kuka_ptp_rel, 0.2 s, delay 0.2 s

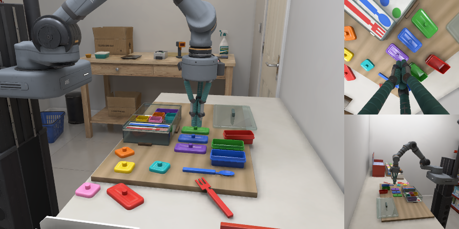R joints 36 -46 41 98 -12 49 2, 570 -21 105, -2 1 -100, 9 100 1, 2. Torso joints 861. Base. Camera 644 -830 409, -17 93 -33, 98 18 0

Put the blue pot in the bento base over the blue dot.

PTP_REL {A1 -1.85, A2 5.98, A3 5.12, A4 -9.73, A5 -1.85, A6 5.48, A7 -7.31}
GRIP(0.0)
